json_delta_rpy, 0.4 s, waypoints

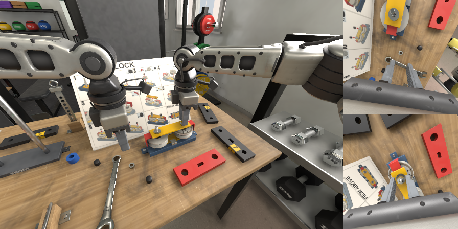R 490 -45 97, 0 0 -100, -98 -21 0, 26. L 363 129 122, 0 0 -100, -91 -42 0, 30. Base. Head 0 36. Camera 128 -1 379, 81 0 -58, -1 -100 0

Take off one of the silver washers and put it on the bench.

{"right": {"position": {"x": -0.6, "y": -0.5, "z": 0.1}, "rotation": {"roll": 0.2, "pitch": -0.4, "yaw": -53.6}}, "left": {"position": {"x": -0.2, "y": 0.3, "z": -0.3}}, "base": {"forward": -0.2, "left": 0.0, "turn_left": 0.0}, "head": {"pan": 0.1, "tilt": -0.1}}
